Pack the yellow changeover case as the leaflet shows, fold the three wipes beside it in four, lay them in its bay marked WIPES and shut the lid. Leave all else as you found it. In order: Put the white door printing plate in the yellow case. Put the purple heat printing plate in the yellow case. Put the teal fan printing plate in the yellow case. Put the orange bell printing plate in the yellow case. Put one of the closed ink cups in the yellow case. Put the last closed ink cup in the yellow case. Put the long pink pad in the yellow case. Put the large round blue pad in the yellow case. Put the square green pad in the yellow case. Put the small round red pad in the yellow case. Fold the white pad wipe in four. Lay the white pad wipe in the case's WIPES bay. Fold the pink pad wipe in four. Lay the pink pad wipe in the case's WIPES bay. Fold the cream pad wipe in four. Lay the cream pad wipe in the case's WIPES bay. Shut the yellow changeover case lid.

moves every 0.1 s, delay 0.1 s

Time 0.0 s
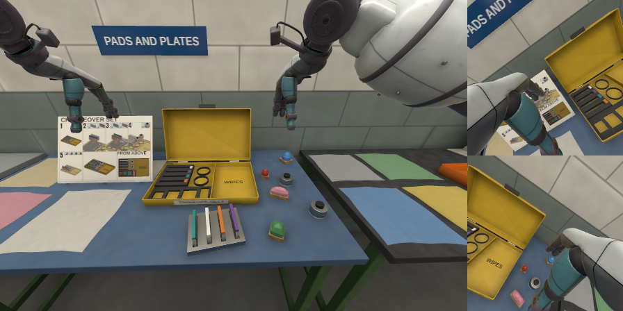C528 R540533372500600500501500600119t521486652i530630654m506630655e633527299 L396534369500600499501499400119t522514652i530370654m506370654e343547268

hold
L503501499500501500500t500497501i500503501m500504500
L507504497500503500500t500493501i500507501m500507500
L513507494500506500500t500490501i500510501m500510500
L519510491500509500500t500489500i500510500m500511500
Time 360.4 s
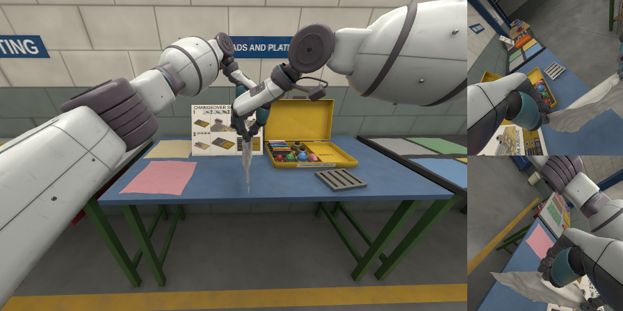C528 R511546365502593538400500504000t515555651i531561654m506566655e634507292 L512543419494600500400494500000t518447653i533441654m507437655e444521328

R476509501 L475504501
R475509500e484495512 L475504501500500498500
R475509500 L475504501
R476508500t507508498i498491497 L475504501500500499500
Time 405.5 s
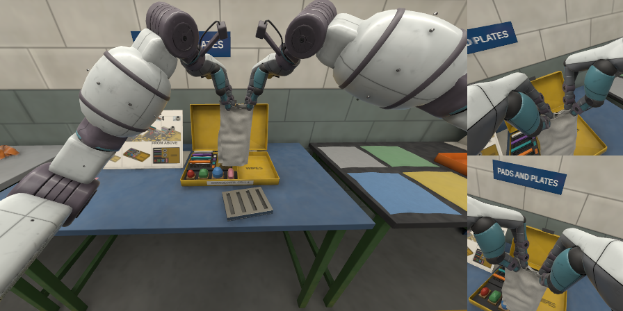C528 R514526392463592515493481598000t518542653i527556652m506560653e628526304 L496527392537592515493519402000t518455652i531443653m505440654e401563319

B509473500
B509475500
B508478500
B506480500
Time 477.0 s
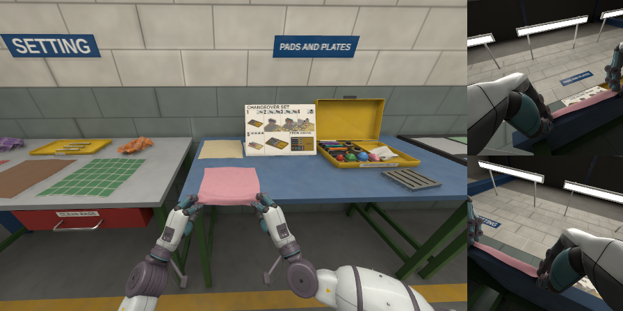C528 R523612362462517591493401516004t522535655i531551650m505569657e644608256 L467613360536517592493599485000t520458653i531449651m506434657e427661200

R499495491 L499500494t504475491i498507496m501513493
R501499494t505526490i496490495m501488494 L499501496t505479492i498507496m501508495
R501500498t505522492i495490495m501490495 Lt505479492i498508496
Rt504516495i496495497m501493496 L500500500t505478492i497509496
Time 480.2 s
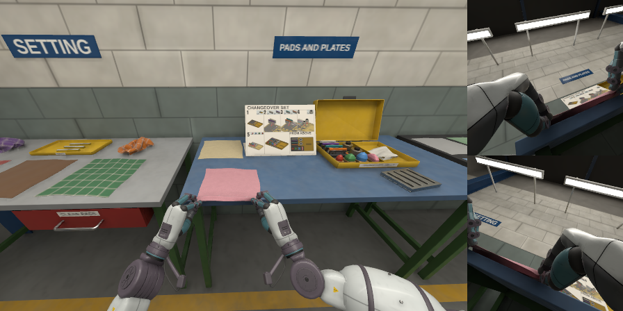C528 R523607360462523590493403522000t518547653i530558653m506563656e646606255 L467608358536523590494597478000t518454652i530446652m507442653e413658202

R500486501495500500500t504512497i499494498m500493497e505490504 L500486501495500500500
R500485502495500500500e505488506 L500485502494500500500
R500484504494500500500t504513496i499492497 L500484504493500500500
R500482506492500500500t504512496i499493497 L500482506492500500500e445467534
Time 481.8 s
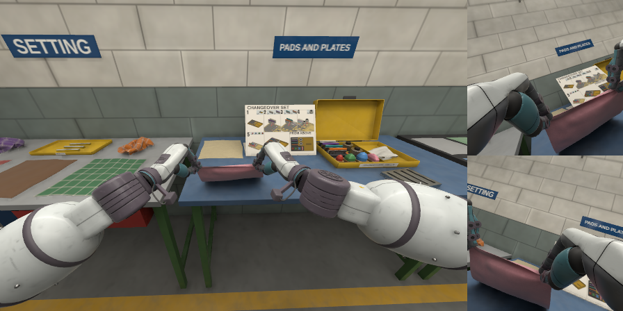C528 R523574373462568563493430571000t518548653i528559654m506564656e651573275 L467576372537568564494570429000t518454652i530446652m507442653e355602258

R501480509490500500500 L500481510490500500500e502477525
R501483507492500500500 L500483508492500500500
R500489505495500500500 L500489506495500500500
R500493504497501500500 L500493503497501500500
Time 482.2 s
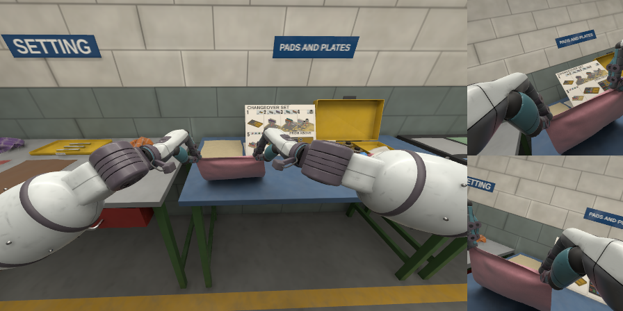C528 R523566377462576553493440580000t518548653i528559654m506564656e650563281 L467568376536576554495559420000t518454652i530446652m507442653e356592270

Rt506524491i500485494m500489494 L500497501
Rt505517494i501490496m500491495
Rt504512496i499494497m500493496
hold
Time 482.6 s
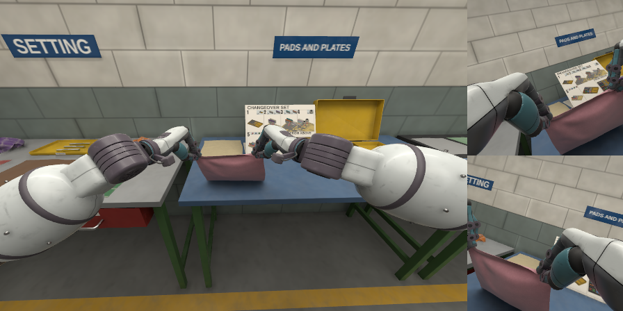C528 R523566377463577552493441581000t519548653i533557653m505563656e649562281 L467567376537577552494558419000t518454652i530446652m507442653e356591271

hold
hold
hold
hold
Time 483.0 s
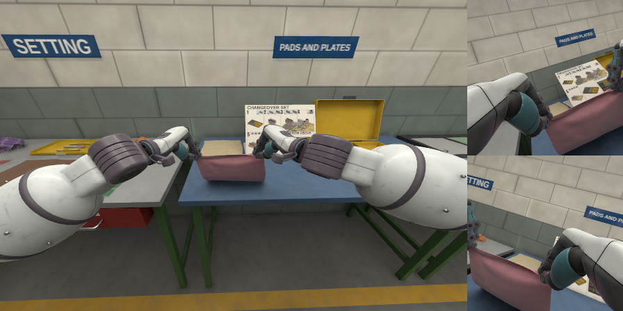C528 R523566377463577552493441581000t518547653i530558653m505563656e649562281 L467567376537577553494558419000t518454652i530446652m507442653e356591271

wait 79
R500498501499500500500 L500499501499500500500
R501496502497500500500 L500497503498500501500
R501492504496500500500 L501493506496500501500
R501488506494500500500 L502489507494501501500
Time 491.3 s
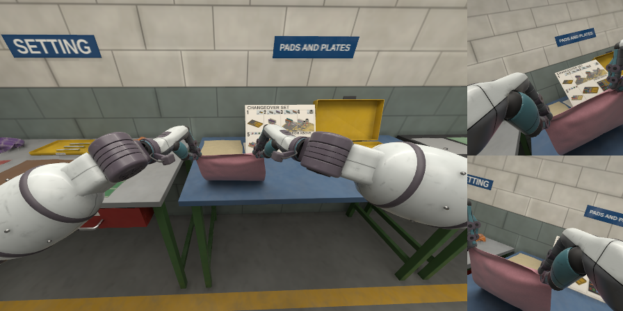C528 R523565378463577551493443582000t518547653i530558653m505563656e649561282 L467567377537577552494557418000t518454652i530446652m507442653e356590272

R502485508492501500500 L502484509492502501500
R502482509490501500500t505514496i499494498m501493497e494479511 L502481511490502501500
R502480510489501500500t505517495i499492497m501492496e493478512 L502480512489502501500
R502479510490501500500t505514496i499493498m501493497e492479512 L502480512490502501500
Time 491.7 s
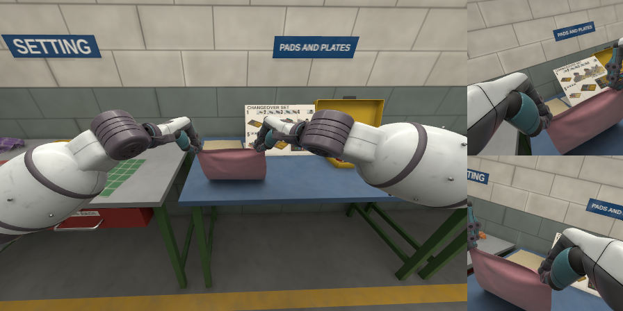C528 R524559381463583541494454589000t518548653i530558653m505563656e646553287 L468560381537584540491546412000t518454652i530446652m507442653e361582283

R502480510489502501500t505516495i499491496m501492496 L502481512490502501500
R502480511489502501500t505519493i499489495m502491495 L502480512489502501500
R502480511489501500500t505516495i500491497m502492496 L502480513489502501500
R502480510490501500500t505512497i501494498m501493497 L503480513490502502500
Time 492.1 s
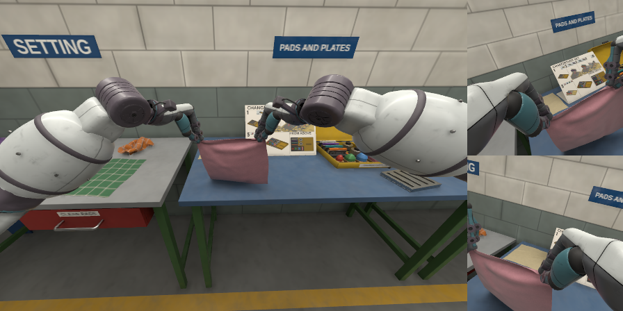C528 R525552384462588529497467594000t518548653i529558653m505563656e643548291 L469553384537589527488533406000t518454652i530446652m507442653e365576290

R503481509490502500500t505512496 L503481513490502502500
R503483507490503500500 L504482512491503502500
R503485504492504501500e493485507 L505485512493504502500
R503489500494505501500 L506489513495505502500
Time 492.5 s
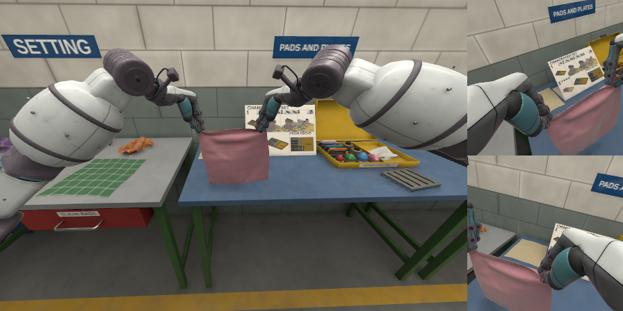C528 R526544387463591517499482598000t519548653i531559654m505562656e638541296 L470545389535593512484519403000t518454652i530446652m507442654e372567300

R503492495495507501500 L508493513497507503500
R504495492497509500500 L509494513499509503500
R504497490497510500500 L510497513500510503500e514491511
R504498490497510500500 L510497513500510503500e514490511
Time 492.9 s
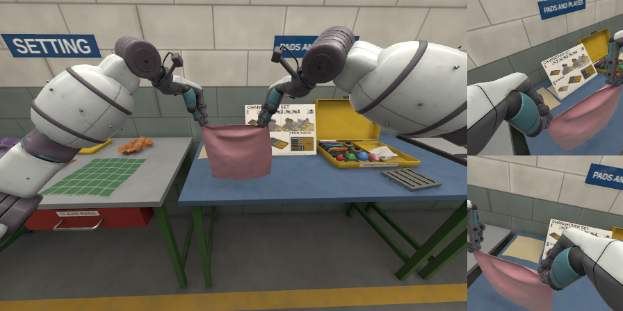C528 R528540385463592514511490599000t519547653i531559654m505562656e637536297 L474541395532595502471512405000t518454652i530446652m507442654e381561308

R503498489498510501500t504515495i498492496m501493496 L510498514500510503500
R504499489498510501500t504514496i499493497m501494496 L511499514500510503500
R503498490497510500500t504512496i499493497 L512498513501510503500
R502499490497510500500t504513496i499491496 L512498512501510503500
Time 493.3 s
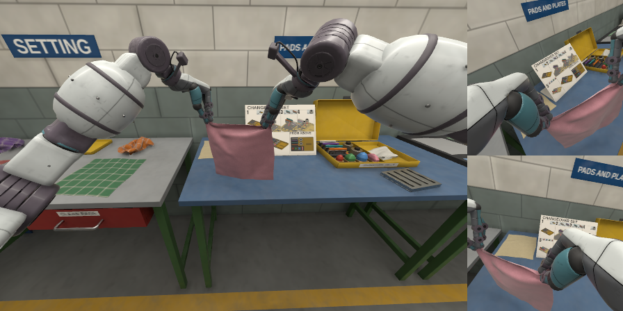C528 R529539381463592516526493596000t519548653i530560654m505562656e637534297 L478541400528596498456510411000t518454652i530446652m507441654e388558313

R501500490497510501500 L512499511501510503500
R501500490497510501500t503512497i499492497m501494497 L514499511502510504500
R501499490498510501500t504513496i500491496 L515500511502510504500
R500500490498510501500 L516501511501510503500
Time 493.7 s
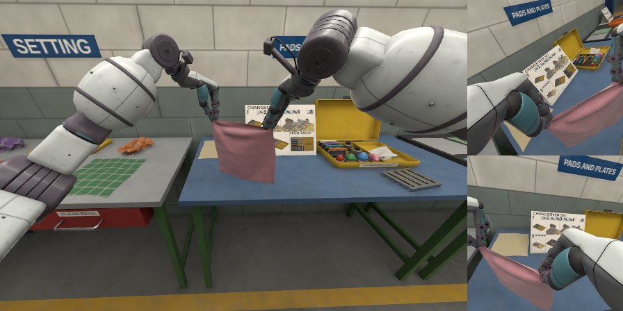C528 R530539376464592518540497592000t519548653i529561654m505562656e636533298 L484540405522597496443509419000t518454652i530446652m507441654e396555318

R500500490497510501500t503512497i500492497 L515500510501510503500
R500500491497510501500t503513496i499490496e494491504 L515500510501510503500
R499500491498510501500 L516500509502510503500
R499501491498510501500t503511496i499491497 L517500508502510503500
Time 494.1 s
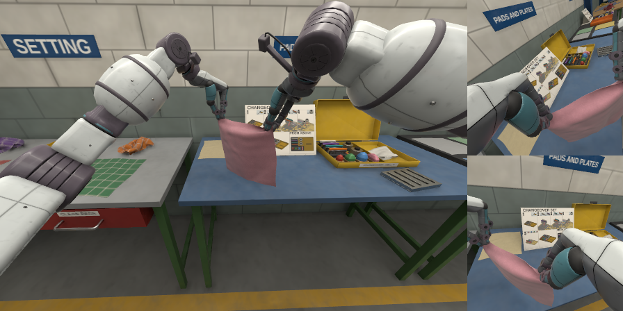C528 R530539372465591521553501585000t520549653i530561654m505562656e634530299 L490541410517598494431507428000t517454652i530446652m507441654e405551322

R499501492498510502500t503513495i499490496 L517500508502510503500
R498500493498510502500t503511496i499491497 L517500508502510503500
R497500493498510501500 L518501507502511503500
R497500493498510501500t503513496i499491497e495478500 L518500506502511503500
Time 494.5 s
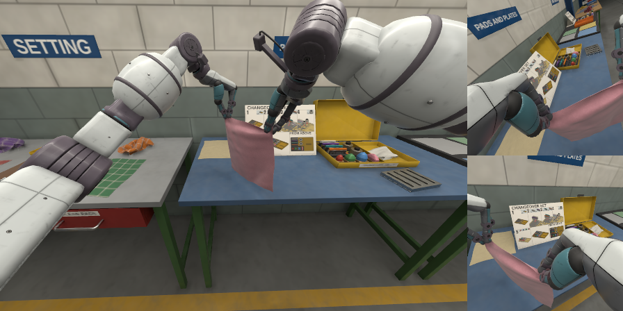C528 R530539370466591523564504577000t520548653i530560654m505562655e632530301 L496541413513599494421506438000t517454652i530446652m507441654e412549325

R497501494498510502500t503512496i499493497e497469496 L519500506502510503500
R498500493498510502500t503515495i499491496m501494496e498473496 L518500505502510503500
R498501494498510502500t503518494i499488495m501493496e495476498 L518500505503510502500
R498501495498509502500t503516495i499489496e493476498 L518502505503509502500
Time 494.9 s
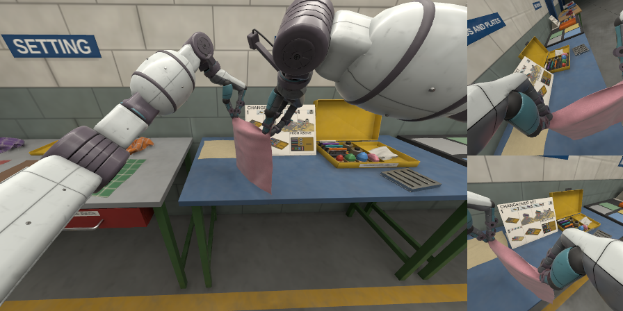C528 R528540366467591526575509565000t520548653i530560654m505562655e630518300 L504541415507600495412504454000t517454652i530446652m507441654e425543328

R497501496499509501500t503513496i498491496m501494497e492480500 L517502504502509502500
R497501497499508501500t503512497i498492497e492487502 L516501502502509502500
R496501497499508502500t503512496m501495497e493489502 L516501502502509502500
R497502498499508502500e493487501 L516502502503508502500
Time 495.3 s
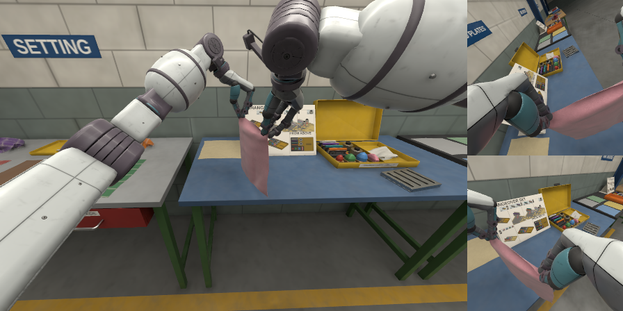C528 R527540365468590529582511556000t520548653i530559654m505561655e627512300 L511542417504600497407503465000t517454652i530446652m507441654e431541329

R497502498499508502500e492486501 L516502502503508502500
R497502498499508502500e492488501 L515502501502508502500
R496501497499508502500e492488501 L515502501502508501500
R497502497499508501500e493488501 L515501502502508501500
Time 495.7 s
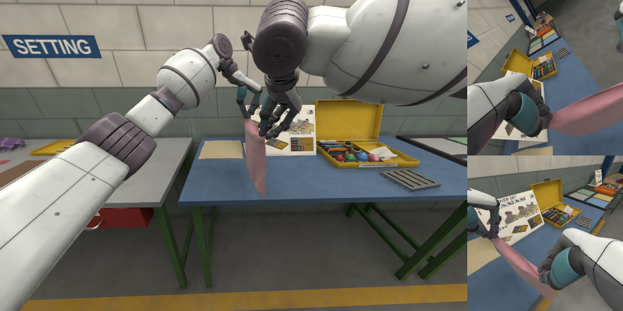C528 R526541364469589532589515544000t520548653i530560654m505561655e624506301 L518542418501600500403501478000t517454652i530446652m507442654e441537330

R497501498499507501500 L513500502502507501500
R498501499499505501500 L511501501502506501500
R498501499499503501500 L507502501501504501500
R499501499499502501500t503514495i499491496 L504501501501502501500
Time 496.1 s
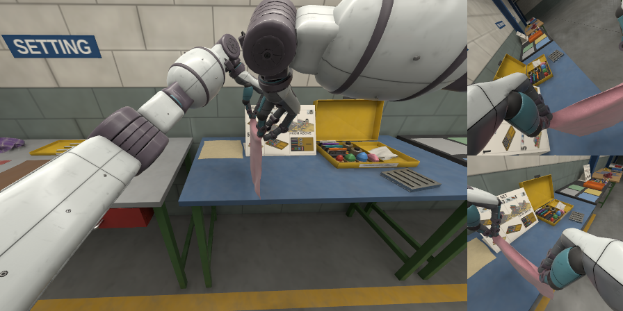C528 R525542364470589534592517536000t520548653i530560654m505561655e621504302 L523543418500600503401501488000t518454652i530446652m507441654e447535330

Rt503516495i499490496m501494497 L502500500
Rt503519493i499487494m501493496
Rt504521492i499485494m501492496
Rt504524491i498484493m501491495
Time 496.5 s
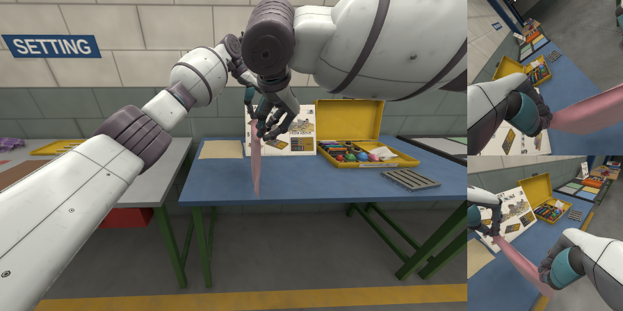C528 R525542364470589534592518534000t520548653i531560654m505561655e621504302 L524543418500600503401500489000t518454652i530446652m507441654e448534330

Rt504526490i497483493m501490495 L500500501
Rt502519493i495489495m501493496
Rt502511496i496493497m501496498
Rt504512496
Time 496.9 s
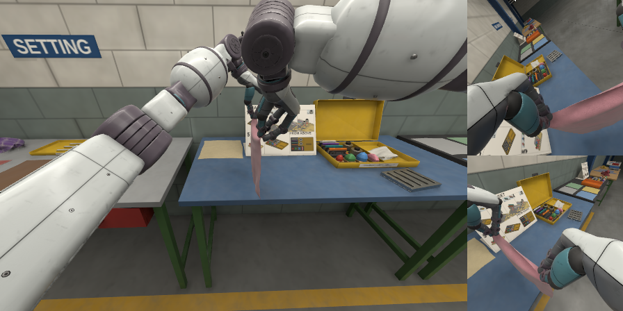C528 R525542364470589534592518534000t519550652i529560654m505560655e621504302 L524543418500600503401500489000t518454652i530446652m507441654e448534330

Rt504515495i499490496m502494497
Rt504518494i499488495m501493496
Rt504520492i499486494m501492495
Rt505523491i498485493m501491495
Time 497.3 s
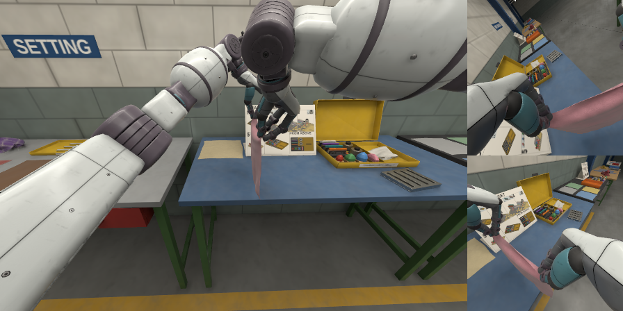C528 R525542364470589534592518534000t519549653i530559654m506561655e621504302 L524543418500600503401500489000t518454652i530446652m507441654e448534330

Rt504522492i497486494
Rt503515495i495493497m501494497
Rt502511497i495497499m500495498
Ri497495498
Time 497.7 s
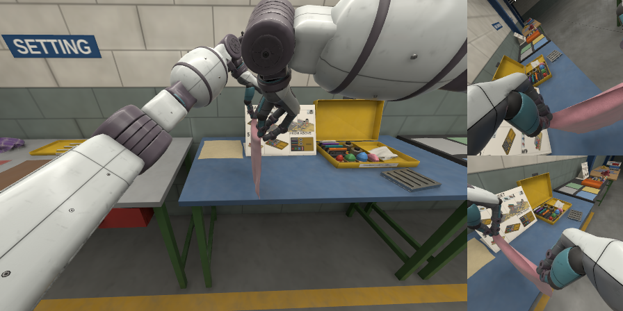C528 R525542363470589534592518535000t519550652i531558654m506561655e621504302 L524543419500600503401500489000t518454652i530446652m507441654e448534330

Rt504513496i498492497m501494497
Rt505516494i498489495m502493496
Rt505518493i499487494m502492495
Rt506521492i499485494m501491495
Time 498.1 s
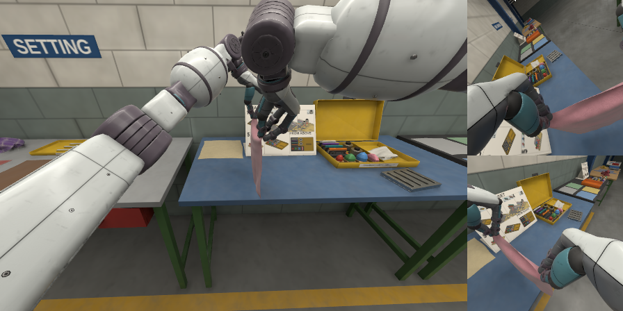C528 R525542364470589534592518534000t518550652i529560654m506562656e621504302 L524543418500600503401500489000t518454652i530446652m507441654e448534330

Rt506523491i499484493m501489494
Rt506524490i497483492
Rt507524490
hold
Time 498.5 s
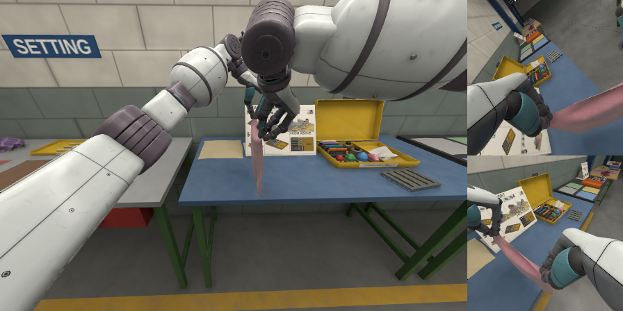C528 R525542364470589534592518534000t518550652i530560654m507563656e621504302 L524543418500600503401500489000t518454652i530446652m507441654e448534330

Rt506523491i497485493
Rt505516494i496491496m499491495
Rt504509497i497495498m499493496
hold
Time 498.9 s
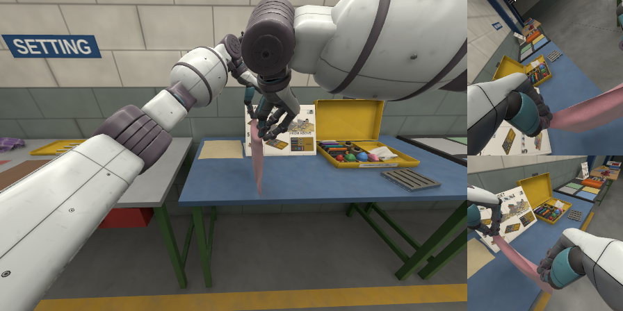C528 R525542363470589534592518535000t518551652i532558654m507563656e621504302 L524543419500600503401500489000t518454652i530446652m507441654e448534330

Rt505511497i499492497
Rt505514495i498490496m501492496
Rt506517494i498489495
Rt506519493i498487494m501490495
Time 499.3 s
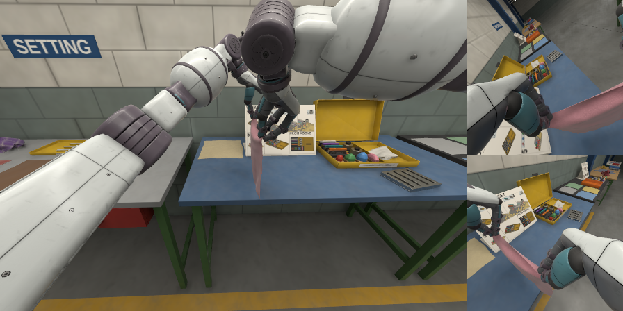C528 R525542364470589534592518535000t517550652i530559654m505562655e621504302 L524543418500600503401500489000t518454652i530446652m507441654e448534330

Rt507522491i499485493
Rt507524490i500483492m502489494
Rm502489494
hold
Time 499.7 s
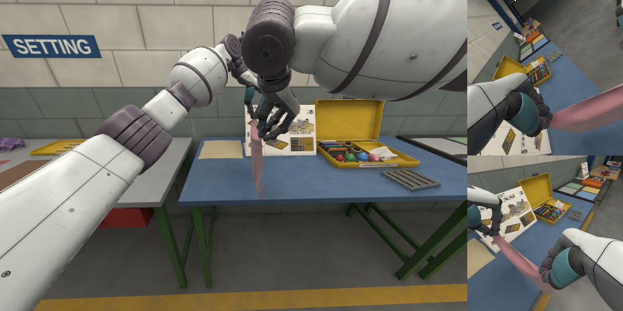C528 R525542364470589534592518535000t517551652i528560654m505562656e621504302 L524543418500600503401500489000t518454652i530446652m507441654e448534330

hold
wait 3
R500501499
R501503499 L501500500
R503506498 L502499499
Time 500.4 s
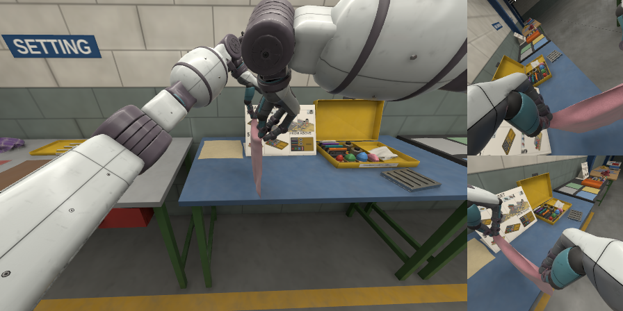C528 R525542364470589534592518535000t517551652i528560654m506563656e621505302 L524543418500600503401500489000t518454652i530446652m507441654e448534330

R504507498500499501500 L503499499
R504508498 L504499498
R504509498499499501500 L504500498
R503510498499498501500 L504500498
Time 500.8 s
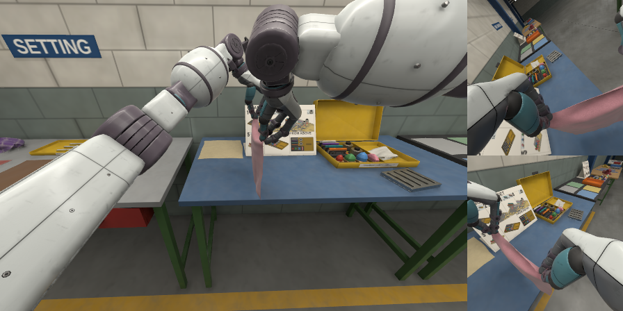C528 R526545363469589534592518535000t517551652i528560654m506563656e623506301 L525543418500600503401500488000t518454652i530446652m507441654e448535330

R503510498 L503500499
R504509498500499501500 L504499499
R504507498e506502496 L503499499
R503506498499499501500 L503499499
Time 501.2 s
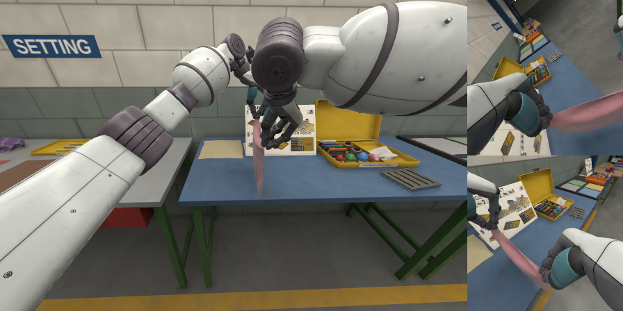C528 R527549363468589533591519537000t516551652i528560654m506563656e626509300 L527543417500600503401500489000t518454652i530446652m507441654e449535330

R501504498
R500503498 L500500500
L500500500
R500501499
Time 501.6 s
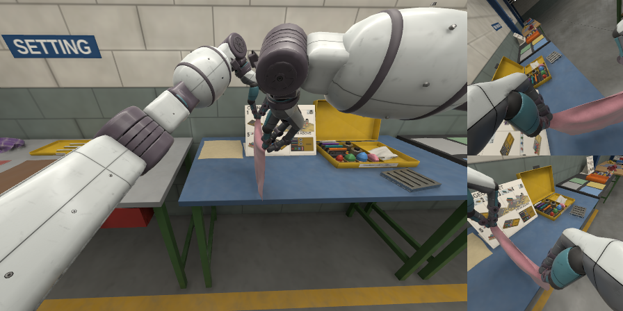C528 R528551362467589532591520537000t516551652i528560654m506563656e627510300 L527543416499600503401500489000t518454652i530446652m507441654e449535330

hold
hold
hold
hold
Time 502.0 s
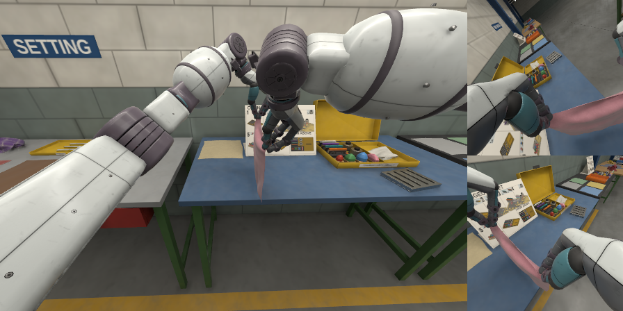C528 R528551362467589532591520537000t516551652i528560654m506563656e627510300 L527543416500600503401500489000t518454652i530446652m507441654e449535330

hold
hold
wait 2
L499500501
R499501500 L499501502
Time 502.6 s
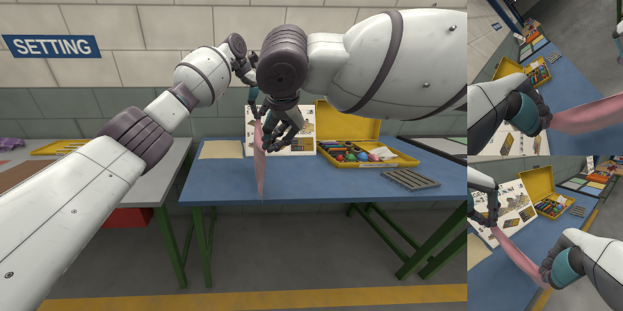C528 R528551362467589532591520537000t516551652i528560654m506563656e627510300 L527543416500600503401500489000t518454652i530446652m507441654e449535330

R498503501 L498503503
R496505502 L496505503
R495507502 L494506504
R493509502 L493508505
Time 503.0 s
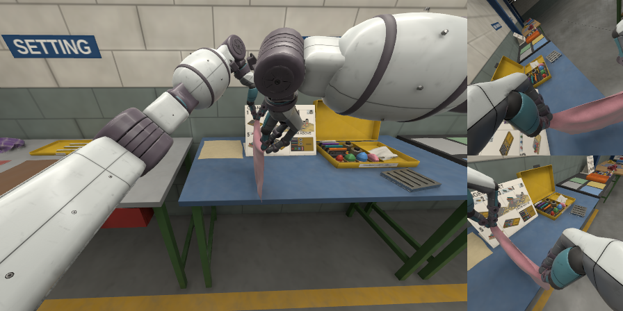C528 R527552363467589532591521537000t516551652i528560654m506563656e626510300 L526544417499600503401500489000t518454652i530446652m507441654e448536330

R490511502 L491510504
R488513502 L489512503
R486514501 L486514502
R484516499e489502509 L484515502
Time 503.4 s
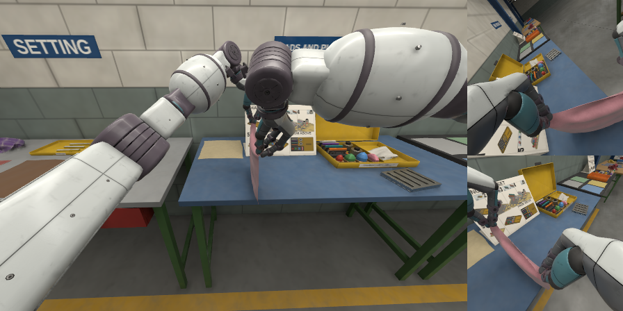C528 R523557364467589532591520537000t516551652i528560654m505563656e624512303 L522549418499600503401500489000t518454652i530446652m507441654e446539330

R483517499 L483516501
R483517499 L483516500e482513499
R482517499 L482517501e481511499
R482517499 L482518501
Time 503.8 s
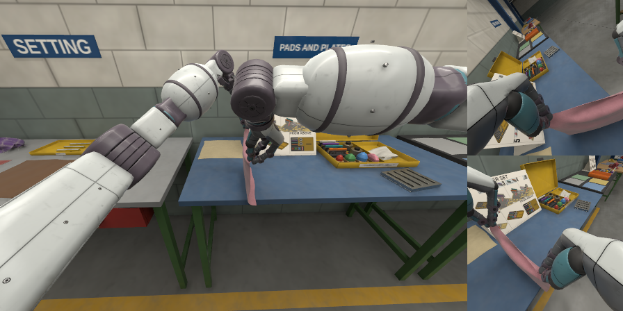C528 R516563364467589532591520537000t517551652i528560654m505563656e618513307 L515555418499600504401500488000t518454652i530446652m507441654e439544330

R482518499 L482517501
R482518499 L483516501
R482517499 L483516501
R483516498e486504509 L483516500
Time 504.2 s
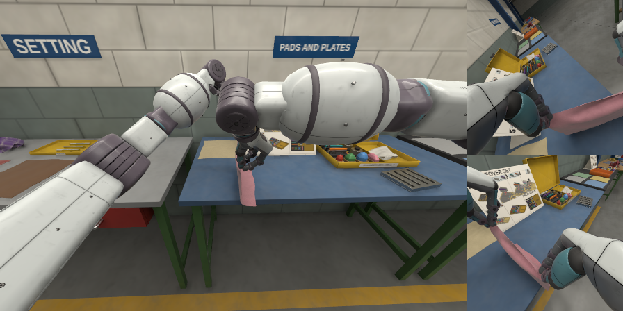C528 R509570364467589532591520537000t516551652i528560654m505563656e612516312 L508562418500600504401500489000t518454652i530446652m507441654e432550329

R483517498e485504509 L483517500
R483517498e485505509 L483517500
R483517499 L483515501
R484516499 L484515501
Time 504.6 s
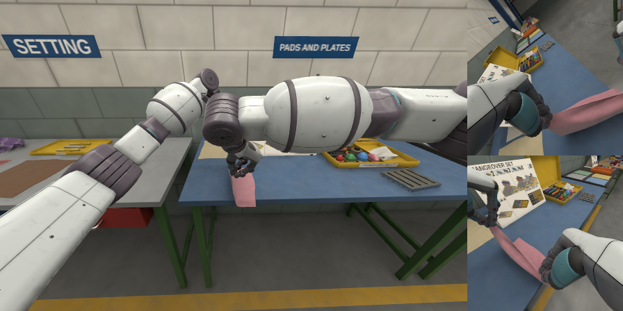C528 R501578364467589532591520537000t517551652i528560654m505563656e604519317 L500570418500600503401500488000t518454652i530446652m507441654e424557327

R485514499 L487513501
R488511499 L489511501
R492507499 L492507501
R495505498 L495504501
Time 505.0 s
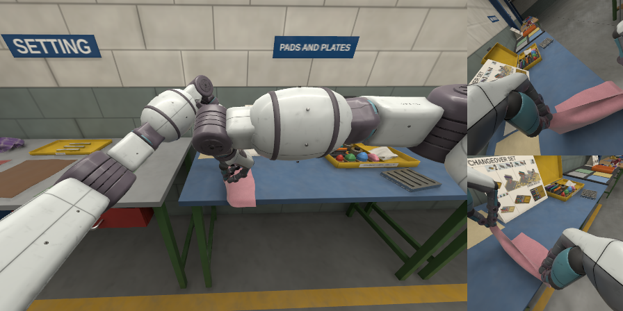C528 R497582364467589532591520537000t517551652i528560654m505563656e600522319 L496574418500600503401500488000t518454652i530446652m507441654e421559326

hold
hold
hold
hold
hold
